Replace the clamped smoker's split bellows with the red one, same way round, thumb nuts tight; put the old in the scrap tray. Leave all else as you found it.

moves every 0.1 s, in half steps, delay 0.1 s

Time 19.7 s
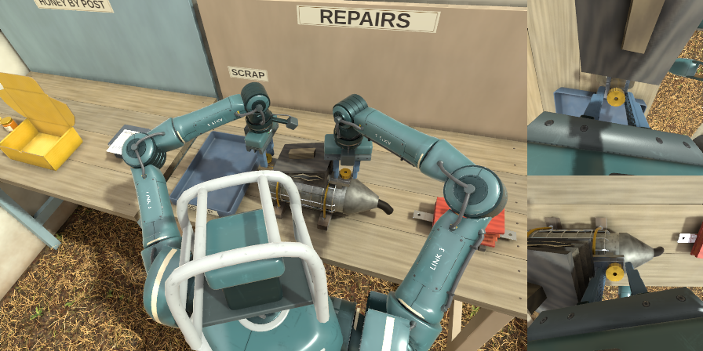C548 R532688408500600500594500465037e573630345 L478689428500600500441500419036e409648404

R500500500498624500500 L500502500502624500500e501516508
R500500500498622500500 L500500500502622500500
R500500500500622500500 L500500500502622500500
R498500500500622498500e465470485 L500500502500622500500e502514506
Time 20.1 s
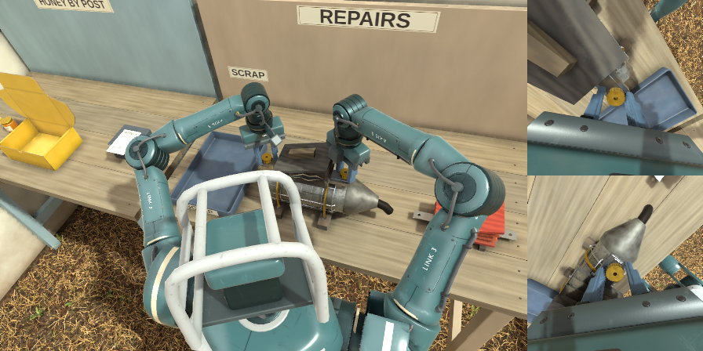C548 R532688408500600500531500405037e569625343 L478689428500600500400500495036e409652406

R500500500498624498500e475480490 L500500500500624500500
R500500500498614500485 L500498500502614500486
R502500500498572500500 L500502500502572500500
R500500500500518500500 L498502500500520500500
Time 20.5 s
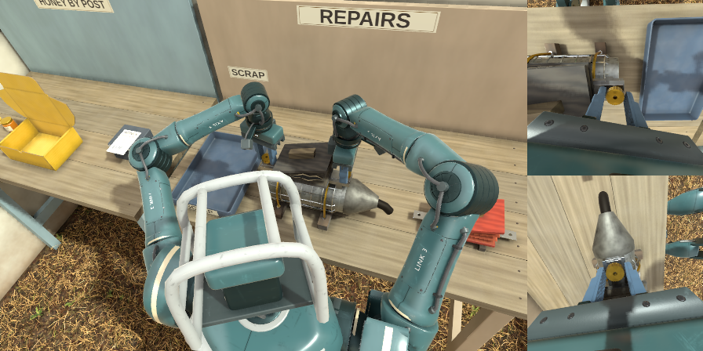C548 R532688408500600500457500410029e564621341 L479689428500600500424500565029e409655407

R500500500500454500500 L498500500498454500500
R500498500502404500500 L498500500498404500500
R500498500502380500500 L498500500498380500491e495482492
R500498500502378502490 L500500498498376500500
